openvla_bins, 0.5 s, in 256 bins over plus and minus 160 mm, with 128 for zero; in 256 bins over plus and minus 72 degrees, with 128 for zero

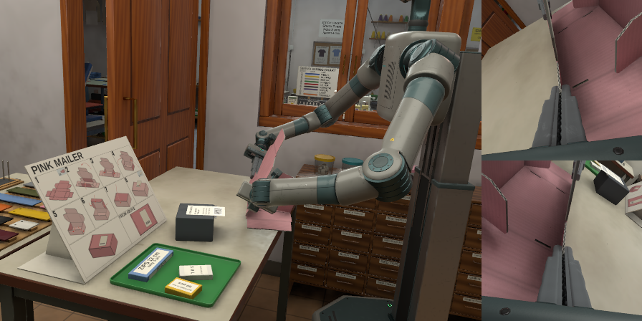R 55 65 1751, -19 63 -75, -89 -43 -13, 2. L 40 144 1434, -11 20 97, 88 47 0, 2. Base. Camera 535, 6 -97 -24

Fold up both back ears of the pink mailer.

138 134 128 143 106 170 0 139 134 130 118 127 177 0 128 128 128
